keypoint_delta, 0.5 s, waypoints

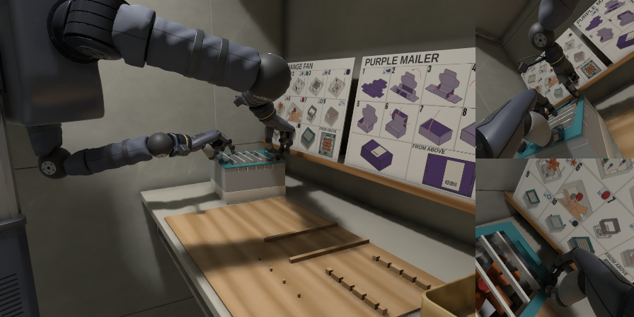R 121 245 1154, 0 100 0, 80 0 60, 23, tips 14 27 124, 24 66 125, 7 65 125, -10 43 56, -22 42 51. L -36 243 1132, 63 69 36, -59 73 -35, 11, tips 15 -29 124, 15 -66 125, 6 -44 74, -10 -40 66, -21 -40 59. Base. Camera 1189, -1 22 98, 100 3 0

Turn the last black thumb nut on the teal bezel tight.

R501500500527499478473499520t500500500i500502500m500501500r500499504l500499503 L501507501484517494509488508t498521502i500500500m500500500r500500500l499500499 B500500500
